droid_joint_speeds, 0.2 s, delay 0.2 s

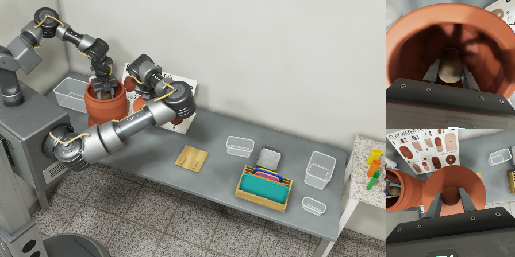R joints 114 33 -99 118 -71 -9 -26, 569 -160 433, 49 19 -85, 36 -93 0, 41. L joints 108 13 -121 94 -62 16 -124, 548 131 284, 0 0 -100, 92 -40 0, 49. Torso joints 816. Base. Camera -433 -1054 1523, 60 41 -68, 61 -79 6

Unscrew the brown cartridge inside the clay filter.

[0.00, 0.00, 0.00, 0.00, 0.00, 0.00, 0.00, 0.71, -0.05, 0.01, 0.05, -0.02, -0.05, -0.04, 0.34, 0.65, 0.000, 0.000, 0.000, 0.00]
